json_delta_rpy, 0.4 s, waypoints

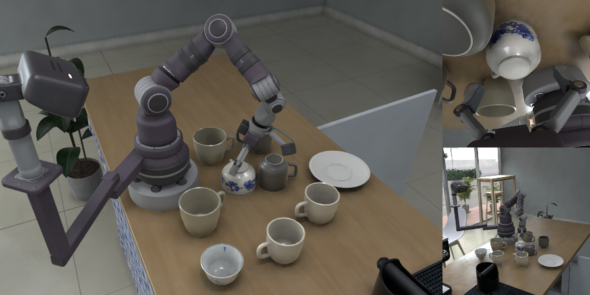R 169 70 73, -38 0 -93, 0 -100 0, 92. Camera 395 -651 654, -29 76 -58, 94 35 -1

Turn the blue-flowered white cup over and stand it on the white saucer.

{"arm": {"position": {"x": -1.5, "y": -1.4, "z": -43.6}, "rotation": {"roll": -0.5, "pitch": -0.1, "yaw": 0.0}}}
